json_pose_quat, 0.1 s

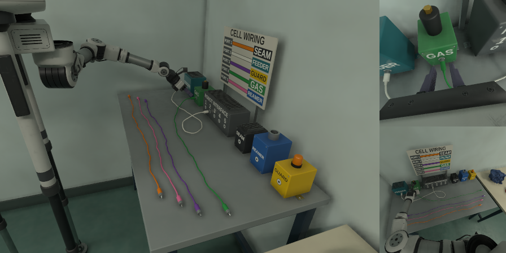R 922 179 76, 69 -16 -71, -22 -98 1, 32. Base. Camera 190 -971 583, 48 74 -48, 85 -53 3
{"arm": {"position": [0.922, 0.179, 0.076], "rotation": [0.045, 0.918, -0.101, 0.380], "gripper": 0.032}, "base": [0.000, 0.000, 0.000]}

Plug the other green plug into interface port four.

{"arm": {"position": [0.886, 0.163, 0.097], "rotation": [0.055, 0.915, -0.125, 0.379]}}
